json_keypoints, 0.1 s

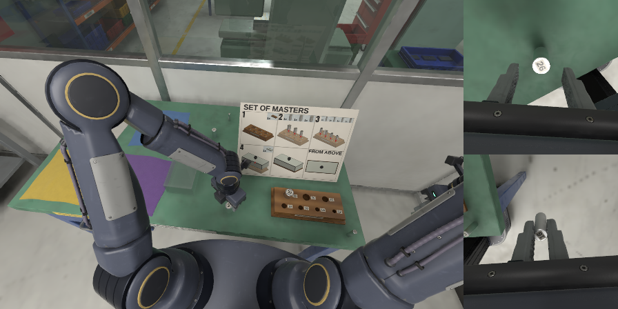R 302 -557 1001, 0 0 -100, 0 -100 0, 15. L 307 39 932, 0 0 -100, -65 -76 0, 54. Base. Head 5 54. Camera 45 5 1578, 58 5 -81, 9 -100 0
{"right": {"points": [301.8, -557.5, 1121.0, 302.0, -539.7, 1001.0, 301.8, -574.4, 1000.9]}, "left": {"points": [307.2, 38.9, 1051.8, 283.2, 10.4, 931.9, 331.1, 66.7, 931.7]}, "base": [0.0, 0.0, 0.000], "head": [0.086, 0.944]}

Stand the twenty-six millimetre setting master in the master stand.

{"right": {"points": [301.9, -557.5, 1121.2, 302.0, -543.5, 1001.3, 301.9, -570.6, 1001.2]}, "left": {"points": [306.0, 38.7, 1041.8, 281.9, 10.4, 921.9, 329.9, 66.7, 921.7]}, "base": [0.1, 0.2, 0.000], "head": [0.083, 0.943]}
